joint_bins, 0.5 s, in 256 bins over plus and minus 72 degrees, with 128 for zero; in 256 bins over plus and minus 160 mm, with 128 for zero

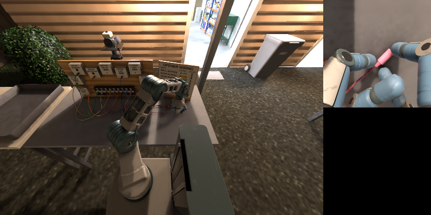R joints 68 65 47 77 -4 57 146, -182 -504 24, 5 0 -100, 10 100 1, 13, tips 0 -16 157, 43 0 158, 0 16 157, 24 0 99. Torso joints 577. Base. Head -90 48. Camera -60 84 727, 0 -67 -74, -100 0 0

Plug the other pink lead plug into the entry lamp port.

128 128 128 128 128 128 128 20 128 128 128 129 128 127 128 128 128 128 128 128 128 128 128 128 128 128
